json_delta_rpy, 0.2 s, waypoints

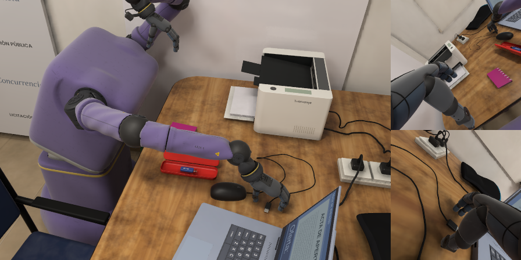R 844 -426 20, 5 -3 -100, 98 -17 5, 60, tips 17 2 105, 26 77 107, 7 77 107. L 413 -1 287, 0 0 -100, -100 0 0, 83, tips 17 11 104, 26 -92 107, 7 -92 107. Camera 761 -1156 844, -15 77 -62, 98 19 0

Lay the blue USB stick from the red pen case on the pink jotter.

{"right": {"position": {"x": -0.2, "y": -0.3, "z": 4.8}, "grip": 0.78, "thumb": {"thumb_x": 0.0, "thumb_y": -3.4, "thumb_z": 0.5}, "index": {"index_x": 0.0, "index_y": 4.3, "index_z": 0.0}, "middle": {"middle_x": 0.0, "middle_y": 4.3, "middle_z": 0.0}}, "left": {"rotation": {"roll": -0.1, "pitch": -0.1, "yaw": 0.0}}}
